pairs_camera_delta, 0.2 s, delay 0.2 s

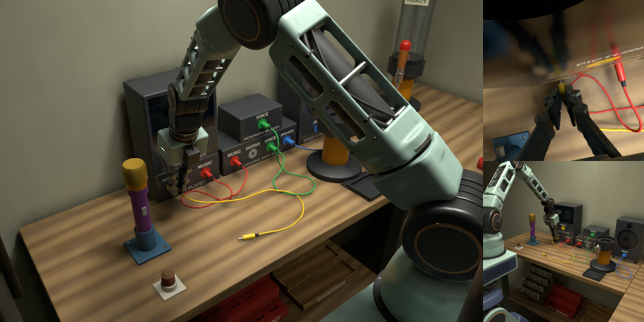R -157 60 1055, -18 67 72, 80 -32 50, 10. Base. Camera 671, -1 -85 -53

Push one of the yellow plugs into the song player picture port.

position x=-11 y=-8 z=+11 rotation rx=+1.0 ry=-0.3 rz=+0.5 grip=-10 | base forward=+0 left=+0 turn_left=+0.0
